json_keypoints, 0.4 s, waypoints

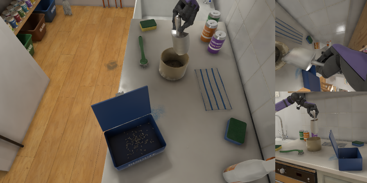R 571 433 302, 52 -31 -80, 56 83 4, 10, tips 16 34 122, 23 59 122, 6 58 122, -8 29 64, -17 31 57. Base. Camera 1112 347 710, -53 -8 -85, -10 99 -3
{"arm": {"points": [508.6, 470.7, 397.9, 562.4, 420.9, 301.8, 579.0, 445.4, 303.0], "thumb": [15.9, 33.5, 122.0], "index": [23.2, 58.8, 122.1], "middle": [5.8, 57.5, 122.2], "ring": [-8.1, 29.0, 63.9], "little": [-17.5, 30.8, 56.7]}, "base": [0.0, 0.0, 0.000]}

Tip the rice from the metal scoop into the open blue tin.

{"arm": {"points": [500.5, 476.0, 387.6, 562.6, 430.7, 294.9, 572.9, 447.8, 295.7], "thumb": [17.4, 53.9, 113.1], "index": [21.5, 48.6, 119.0], "middle": [5.8, 49.3, 118.6], "ring": [-7.7, 29.1, 63.2], "little": [-16.5, 30.4, 58.1]}, "base": [0.2, 0.0, 0.000]}
